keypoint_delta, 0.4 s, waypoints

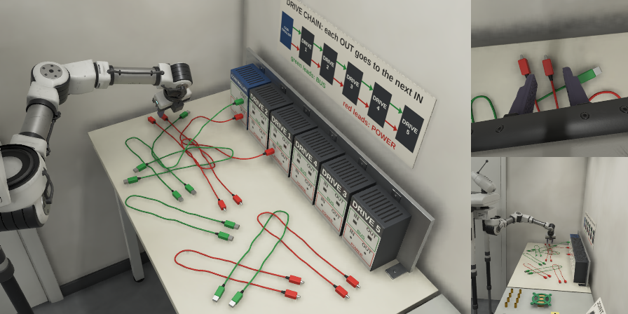R -215 1004 1315, -28 87 41, 81 -2 59, 40. Base. Camera 1053, 1 68 74, 100 -1 0

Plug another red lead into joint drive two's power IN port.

R490529515508501505485501492 B500500500
